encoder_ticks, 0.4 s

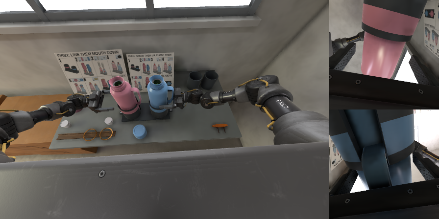R joints 66 29 -122 84 34 34 -110, 496 -6 161, 0 100 1, -100 0 0, 110. L joints 54 55 -98 74 15 71 -118, 499 272 164, 0 -100 1, 100 0 0, 110. Torso joints 734. Base. Camera 116 -4 693, 49 -3 -87, -6 -100 0
2796,2377,660,3002,2439,2440,796,110,2668,2669,933,2886,2219,2853,709,110,734,0,0,2048

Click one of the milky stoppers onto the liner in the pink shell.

2798,2414,656,3008,2443,2472,796,110,2763,2712,827,2932,2145,2792,700,73,735,0,0,2048
